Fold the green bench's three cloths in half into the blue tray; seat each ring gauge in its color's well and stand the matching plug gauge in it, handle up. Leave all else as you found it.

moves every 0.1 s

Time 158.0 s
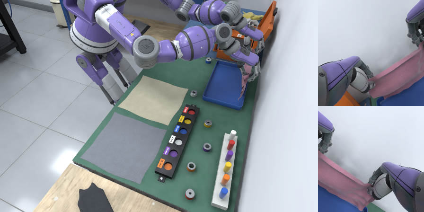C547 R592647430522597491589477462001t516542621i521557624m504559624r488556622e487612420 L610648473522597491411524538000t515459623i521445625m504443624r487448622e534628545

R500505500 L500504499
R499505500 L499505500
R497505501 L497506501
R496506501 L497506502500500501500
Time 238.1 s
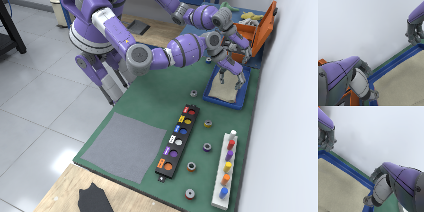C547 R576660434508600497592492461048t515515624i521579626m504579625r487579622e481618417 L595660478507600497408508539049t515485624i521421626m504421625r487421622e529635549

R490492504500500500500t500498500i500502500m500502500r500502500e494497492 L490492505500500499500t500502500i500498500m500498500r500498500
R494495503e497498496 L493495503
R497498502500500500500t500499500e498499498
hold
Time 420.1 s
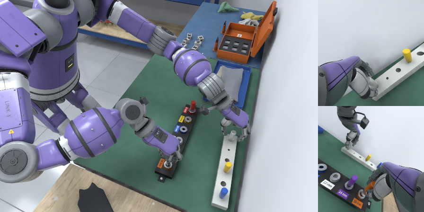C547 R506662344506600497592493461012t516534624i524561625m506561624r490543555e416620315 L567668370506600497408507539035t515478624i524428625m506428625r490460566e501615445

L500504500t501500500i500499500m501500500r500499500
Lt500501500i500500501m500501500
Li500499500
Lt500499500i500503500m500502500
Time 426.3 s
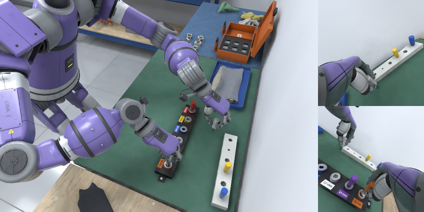C547 R506662344506600497592493461012t516534624i524560625m506561624r490543555e416620315 L551660377507600497408508539012t515465624i524440625m506438625r490457556e504619461

L481500508
L482500508e500502511
L481500508e500501511
L481500508
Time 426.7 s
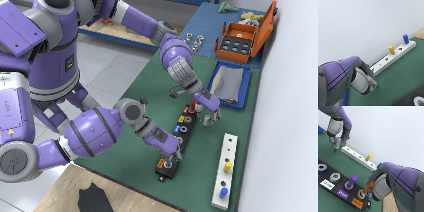C547 R506662344506600497592493461012t515534624i524560625m506561624r490543555e416620315 L542660381507600497408508539012t515465624i524440625m506438625r490457556e503621466

L481501508
L483501507
L486500506
L490500504
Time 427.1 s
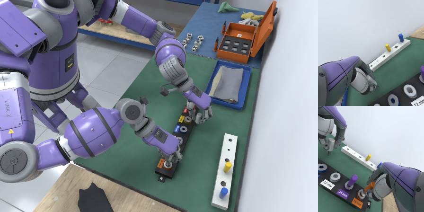C547 R506662344506600497592493461012t515534624i524560625m506561624r490543555e416620315 L535660384507600497408507539012t515465624i524440625m506438625r490457556e502623470

L494500503
L497500501
hold
hold
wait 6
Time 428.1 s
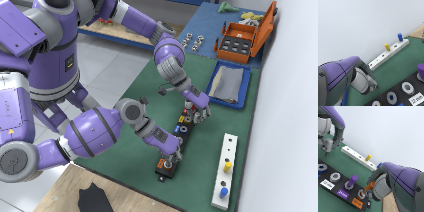C547 R506662344506600497592493461012t515534624i524560625m506561624r490543555e416620315 L534660384507600497408507539012t515465624i524440625m506438625r490457556e502623470

R500501500
R500501500501500499500
R500502500
R500502499
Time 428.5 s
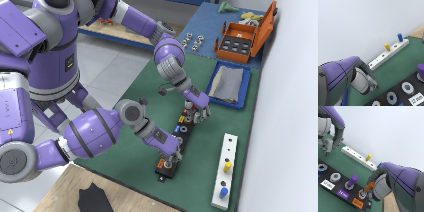C547 R506662344507600498592493461012t515534624i524560625m506561624r490543555e415620315 L534660384507600497408507539012t515465624i524440625m506438625r490457556e502623470

hold
R500501500501500500500
R500501500
hold
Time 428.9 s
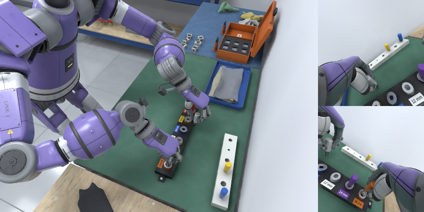C547 R506663344507600499592493460012t515534624i524560625m506561624r490543555e415621315 L534660384507600497408507539012t515465624i524440625m506438625r490457556e502623470

hold
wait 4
Lt499488496i499505498m500507498
hold
R499500500
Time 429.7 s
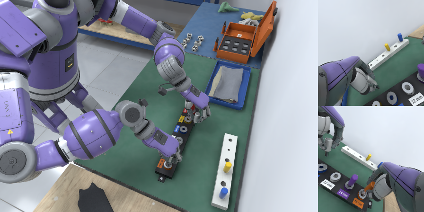C547 R506663344507600499592493461012t515534624i524560625m506561624r490543555e415621315 L534660384507600497408507539011t514465624i523441624m506437625r490457556e502623470

hold
hold
R500501500
hold
R500501500
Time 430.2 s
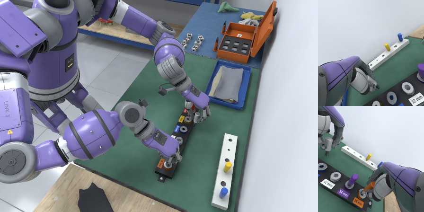C547 R506663344507600499592493461012t515534624i524560625m506561624r490543555e415621315 L534660384507600497408507539011t514465624i523441624m506437626r490457556e502623470

R500501500
hold
R500501500 Lt502488497m500508497
R500502500
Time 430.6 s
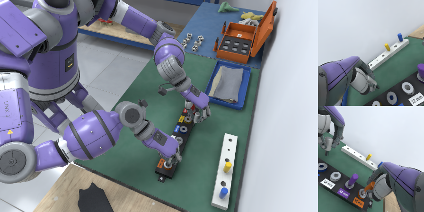C547 R506664344507600499592493461012t515534624i524560625m506561624r490543555e415621315 L534660384507600497408507539012t514465624i523441624m506437626r490457556e502623470

hold
R499501500
R500501500
R500501500
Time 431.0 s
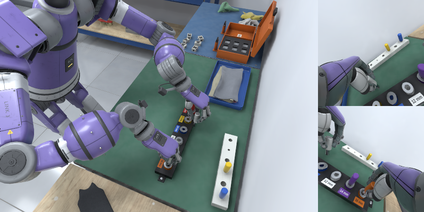C547 R506665344507600499592493461012t515534624i524560625m506561624r490543555e414621315 L534660384507600497408507539012t514465624i523441624m506437625r490457556e502623470

hold
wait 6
R500500500
R500501500
hold
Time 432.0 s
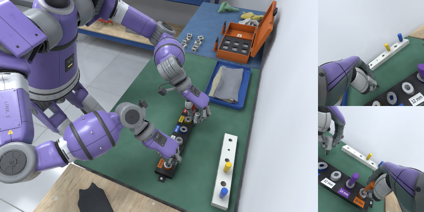C547 R506665344507600499592493461012t515534624i524560625m506561624r490543555e414621315 L534660384507600497408507539012t514465624i523441624m506437625r490457556e502623470

R500502500
R500502500
R500503500
R500503500
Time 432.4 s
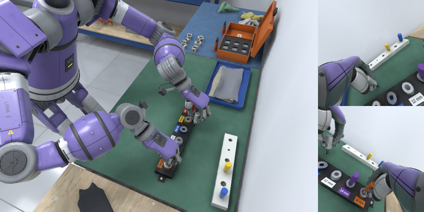C547 R506666344507600499592493461012t515534624i524560625m506561624r490543555e414622316 L534660384507600497408507539012t514465624i523441624m506437625r490457556e502623470

R500503500
R500502500 Lt502488496i499504499
R500502500
R499503500
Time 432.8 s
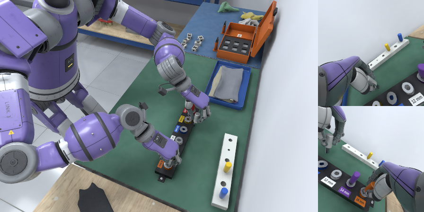C547 R506667344507600499592493460012t515534624i524560625m506561624r490543555e414622316 L534660384507600497408507539012t515465624i523440625m506437625r490457556e502623470

R499503500
R500502500
R500502500
hold
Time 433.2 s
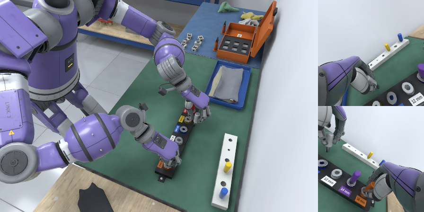C547 R506668344507600499592493461012t515534624i524560625m506561624r490543555e414623316 L534660384507600497408507539012t515465624i523440625m506437625r490457556e502623470

hold
R500501500
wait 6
R500500500t502511497m499496498
hold
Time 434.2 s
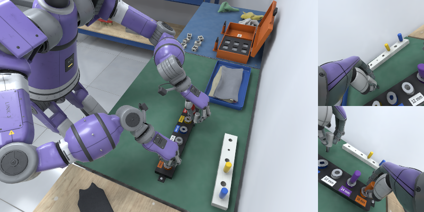C547 R506668344507600499592493461012t515534624i524560625m506561624r490543555e414623316 L534660384507600497408507539012t515465624i523440625m506437625r490457556e502623470

Rt501505499i499496499m500498500
Rt500501500i500501500m501500500
Rt500499500m501501500
Rt500499500i500502500m500502500
Rt500498500i500502500m500503500
Rt500497500i500503500m500503500
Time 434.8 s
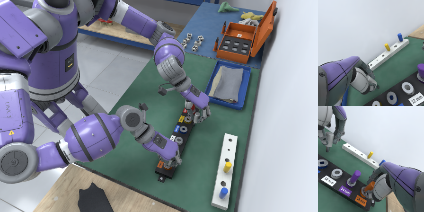C547 R506668344507600499592493461017t515531624i524563625m506564624r490543555e414623316 L534660384507600497408507539012t515465624i523440625m506437625r490457556e502623470

hold
Rt500498500i500502500r500498504
Rt500498500m500501501r500497506
Rr500497507
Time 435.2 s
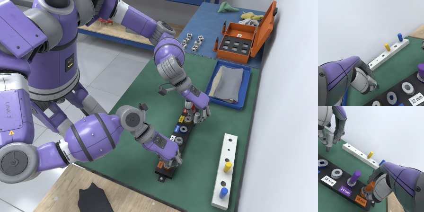C547 R506668344507600499592493461022t515528624i524566625m506566625r490541560e414623316 L534660384507600497408507539012t515465624i523440625m506437625r490457556e502623470

Rt500496500i500503500m500504501r500499506
Rr500500504
Ri500503500
Rr500500502
Rt500497500i500503500m500502500r500500501
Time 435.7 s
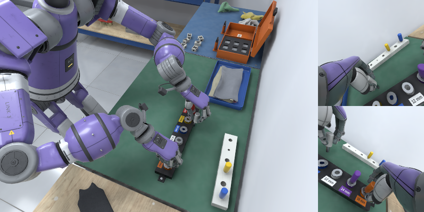C547 R506668344507600499592493461029t515525624i524569625m507569626r490540566e414623316 L534660384507600497408507539012t515465624i523440625m506437625r490457556e502623470

hold
hold
hold
R500499500m500501500
R500498500
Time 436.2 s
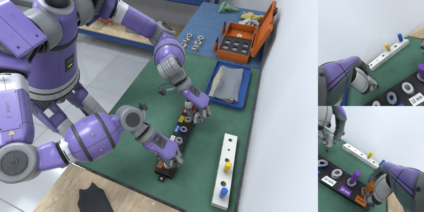C547 R506668344507600499592493461034t515522624i524571625m507571626r490540566e414623316 L534660384507600497408507539012t515465624i523440625m506437625r490457556e502623470

R500496500
R500493500
R500490500 Lt500489496m500508496
R500489500
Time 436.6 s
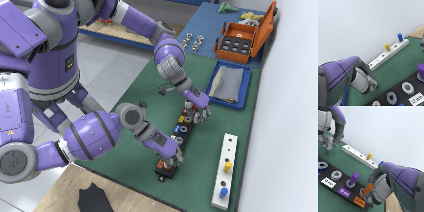C547 R506665344507600499592493461034t515522624i524571625m507572626r490540566e414622316 L534660384507600497408507539012t515466624i523440625m506438625r490457556e502623470

R500488500
R500488500
R500489500e502493496
R500490500
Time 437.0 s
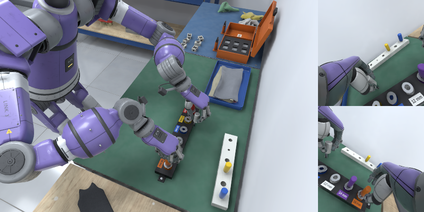C547 R506660344507600499592493460034t515522624i524571625m507572626r490540566e415620315 L534660384506600497408507539012t515466624i523440625m506438625r490457556e502623470

R500492500
R500495500
R500497500
hold
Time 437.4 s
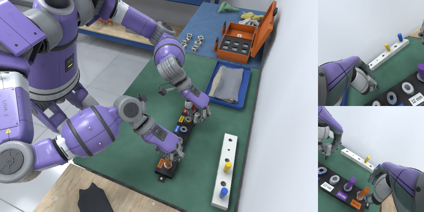C547 R506658344507600499592493460034t515522624i524571625m507572626r490540566e415618314 L534660384507600497408507539012t515466624i523440625m506438625r490457556e502623470

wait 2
R501500499
R501500498
R502499496
R503499494499500500500
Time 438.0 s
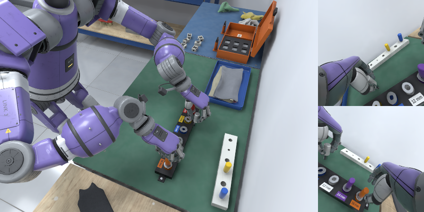C547 R506658343507600499592493461034t515522624i524571625m507572626r490540566e415618314 L534660384507600497408507539012t515466624i523440625m506438625r490457556e502623470

R505499491
R507499489499500500500
R508499487 L499499499
R509500486 L497499497
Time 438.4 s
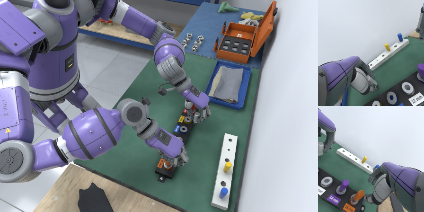C547 R509657338507600497592493461034t515522624i524571625m507572626r490540566e416617314 L534660384506600497408507539012t515466624i523440625m506438625r490457556e502623470

R511500485 L495500495
R512500484 L492500493
R512501483 L490500491
R511501483 L489500489
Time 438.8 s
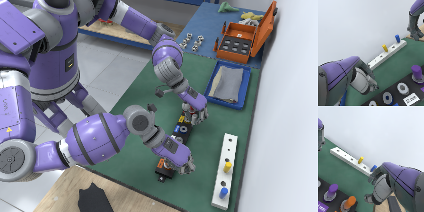C547 R514658332507600498592493461034t515522624i524571625m507572626r490540566e418617314 L531660381507600497408507539012t515466624i523440625m506438625r490457556e501624468

R510501485 L488501489
R509501487 L488501489
R506500491 L488500489e499499489
R503500494 L489500489
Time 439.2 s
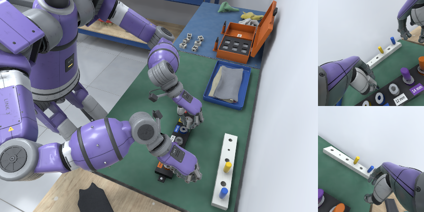C547 R517658326507600498592493461034t515522624i524571625m507572626r490540566e419616314 L526660376507600497408507539012t515466624i523440625m506438625r490457556e500625463

L488500489
L488501489
L489500490
L491500491
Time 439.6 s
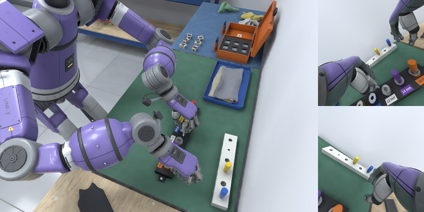C547 R518658326507600497592493461034t515522624i524571625m507572626r490540566e420616314 L521660372507600497408507539012t515466624i523440625m506438625r490457556e499626458

L492501493
R501500500 L494502495
L495503497
L497503499
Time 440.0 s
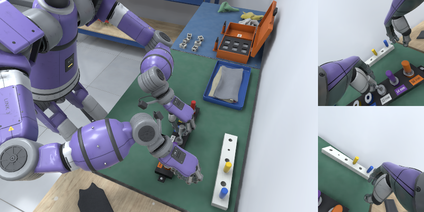C547 R518658326507600497592493461034t515522624i524571625m507572626r490540566e420616314 L518661370507600497408507539012t515466624i523440625m506438625r490457556e498626456

L498503499
L498502499
L498502499
hold
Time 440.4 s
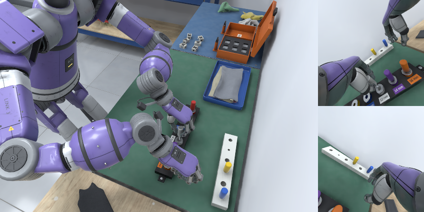C547 R518658326507600497592493461034t515522624i524571625m507572626r490540566e420616314 L517662369507600497408507539012t515466624i523440625m506438625r490457556e498627455

hold
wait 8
L499501500
hold
L499501501
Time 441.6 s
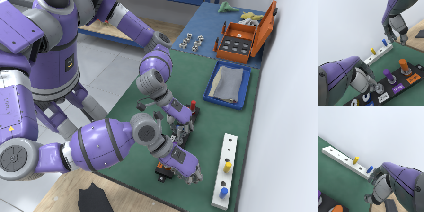C547 R518658326507600497592493461034t515522624i524571625m507572626r490540566e420616314 L517663369506600497408507539012t515466624i523440625m506438625r490457556e498627455

L500501501t501487496m500507498
L500502501500500499500
L500502500
hold
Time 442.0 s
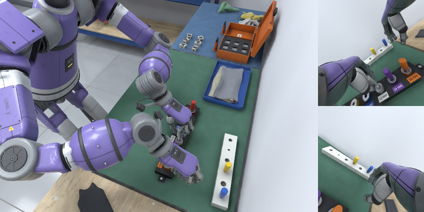C547 R518658326507600497592493461034t515522624i524571625m507572626r490540566e420616314 L517663369507600497408508539012t515466624i523440625m507437625r490457556e497628456

L500501500
L500502500
L500502500
L500501500
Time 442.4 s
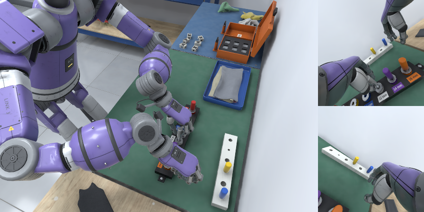C547 R518658326507600497592493461034t515522624i524571625m507572626r490540566e420616314 L517664369507600497408508539012t515466624i523440625m507437625r490457556e497628456

L500501500
L500502500
L500502500
hold
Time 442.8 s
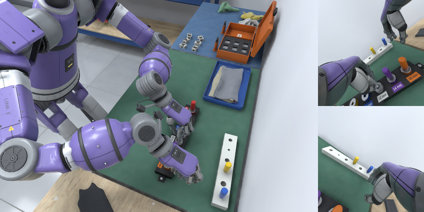C547 R518658326507600497592493461034t515522624i524571625m507572626r490540566e420616314 L517665369507600497408508539012t515466624i523440625m507437625r490457556e497628456

L500501500
hold
L500501500
hold
hold
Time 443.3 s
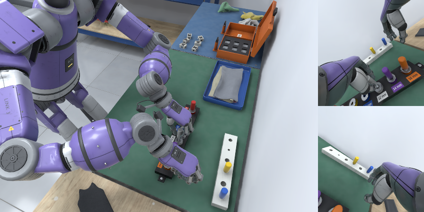C547 R518658326507600497592493461034t515522624i524571625m507572626r490540566e420616314 L517665369507600497408508539012t515466624i523440625m507437625r490457556e497628456

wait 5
L500501500
L500502500
L500503500
L500503500
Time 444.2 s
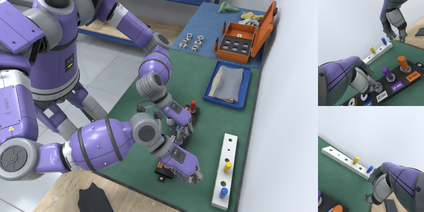C547 R518658326507600497592493461034t515522624i524571625m507572626r490540566e420616314 L517666369507600497408508539012t515466624i523440625m507437625r490457556e497629456

L500503500
L500503500
L500502500
L500502500
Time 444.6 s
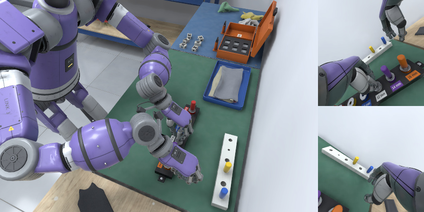C547 R518658326507600497592493461034t515522624i524571625m507572626r490540566e420616314 L517667369507600497408508539012t515466624i523440625m507437625r490457556e496629456

L500502500
L500503500
L500503500
L500502500
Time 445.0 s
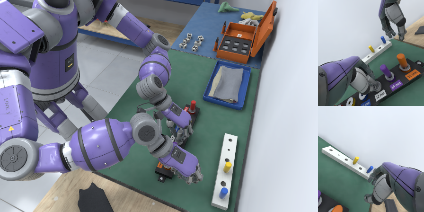C547 R518658326507600497592493461034t515522624i524571625m507572626r490540566e420616314 L517668369507600497408508539012t515466624i523440625m507437625r490457556e496630456

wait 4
L500501500
hold
hold
Lt501488496m499508496
hold
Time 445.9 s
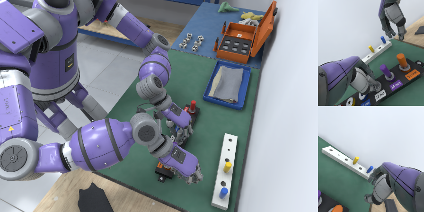C547 R518658326507600497592493461034t515522624i524571625m507572626r490540566e420616314 L517668369507600497408508539012t515466624i523440625m506438625r490457556e496630456

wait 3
Lt501490497i499503499m500507498
Lt501495499i500502500m500503499
Lt500499500i500501500m500501500
Lt500501500i500499500m500499500
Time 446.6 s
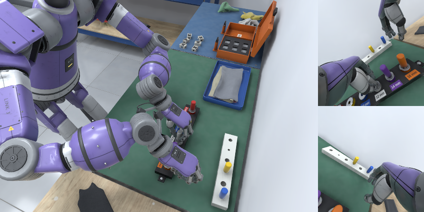C547 R518658326507600497592493461034t515522624i524571625m507572626r490540566e420616314 L517668369507600497408508539013t515467624i524440625m506437625r490457556e496630456

Lt500501500i500498500m500498500
Lt500502500i500497500m500498500
Lt500502500i500497500m500497500
L500499500t500502500
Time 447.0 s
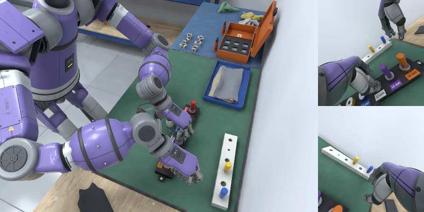C547 R518658326507600497592493461034t515522624i524571625m507572626r490540566e420616314 L517669369507600497408508539019t515469624i524437625m506434625r490457556e496630456

Lt500503500m500499500r500502504
Lt500503500i500498500r500501505
Lr500501505
Lt500504500i500496500m500498500r500501505
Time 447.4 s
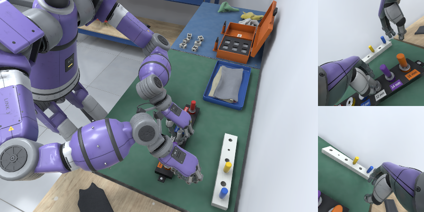C547 R518658326507600497592493461034t515522624i524571625m507572626r490540566e420616314 L517668369507600497408508539023t515472624i524435625m506433625r490458561e496630456

Lr500501505
Lt500503500m500498500r500501504
Li500499500
Lt500503500i500497500m500497500
hold
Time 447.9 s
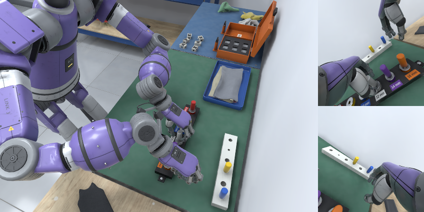C547 R518658326507600497592493461034t515522624i524571625m507572626r490540566e420616314 L517668369507600497408508539030t515476624i524431625m506431625r490460566e496630456

hold
hold
Lt500501500i500499500m500499500
L500498500
L500496500e504496501
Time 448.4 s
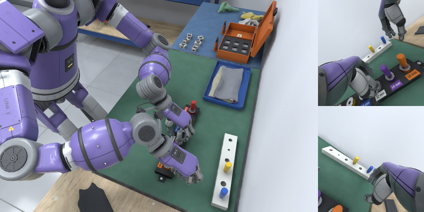C547 R518658326507600497592493461034t515522624i524571625m507572626r490540566e420616314 L517668369507600497408508539035t515478624i524428625m506428625r490460566e496630456

L500492500
L500490501
L500489500
L500488500
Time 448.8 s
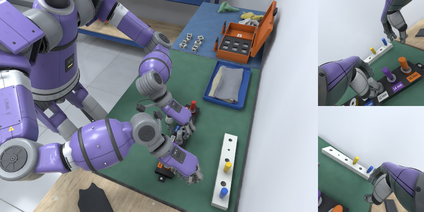C547 R518658326507600497592493461034t515522624i524571625m507572626r490540566e420616314 L517664370507600497408508539035t515478624i524428625m506428625r490460566e498628456

L500487499
L500487500
L500489500
L500492500
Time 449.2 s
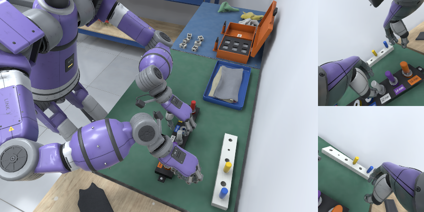C547 R518658326507600497592493461034t515522624i524571625m507572626r490540566e420616314 L517659369507600497408508539035t515478624i524428625m506428625r490460566e499626455

L500494500
hold
hold
hold
R502500499 L501499501
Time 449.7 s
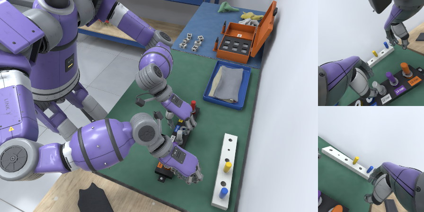C547 R518658326507600497592493461034t515522624i524571625m507572626r490540566e420616314 L517658369507600497408508539035t515478624i524428625m506428625r490460566e499626455

R505500498 L502498503
R510500497 L503497507
R514500496 L505496510
R518500494e516496505 L506495514
